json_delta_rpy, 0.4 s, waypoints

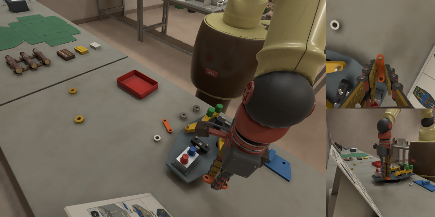R 673 248 79, -1 -1 -100, 95 31 -1, 16. Base. Camera 927 226 504, -60 -39 -70, -61 79 8

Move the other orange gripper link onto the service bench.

{"arm": {"position": {"x": 35.2, "y": 18.4, "z": -40.5}, "rotation": {"roll": 0.3, "pitch": -0.7, "yaw": 0.0}, "grip": 0.06}, "base": {"forward": -0.1, "left": 0.0, "turn_left": 0.0}}
